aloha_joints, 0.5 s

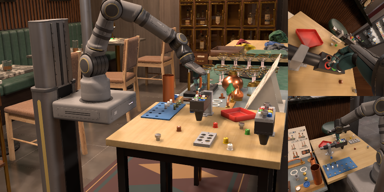R joints 22 20 47 113 -65 45 91, 505 94 132, 0 0 -100, 91 -42 0, 6, tips 13 31 105, 20 50 105, 5 50 105. Torso joints 519. Base. Camera 857 -1341 488, -38 89 -25, 92 38 -3
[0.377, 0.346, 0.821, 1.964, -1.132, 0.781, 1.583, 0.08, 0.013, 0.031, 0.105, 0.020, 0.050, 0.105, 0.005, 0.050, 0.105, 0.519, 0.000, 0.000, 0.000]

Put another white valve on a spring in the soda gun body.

[0.366, 0.349, 0.811, 1.985, -1.156, 0.770, 1.617, 0.00, 0.013, 0.035, 0.104, 0.020, 0.048, 0.105, 0.005, 0.047, 0.105, 0.519, 0.000, 0.000, 0.000]
